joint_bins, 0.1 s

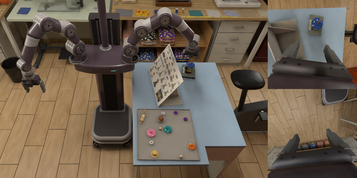R joints 43 14 25 103 0 38 -43, 322 -431 248, 0 0 -100, 0 100 0, 94. L joints 89 25 19 90 -25 42 -84, 8 635 257, -28 11 -95, 25 97 4, 85. Torso joints 803. Base. Camera 1305 183 1374, -66 2 -75, 1 100 1

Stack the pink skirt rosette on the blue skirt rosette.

128 128 128 128 128 128 128 255 118 119 128 135 129 133 134 230 128 128 128 128
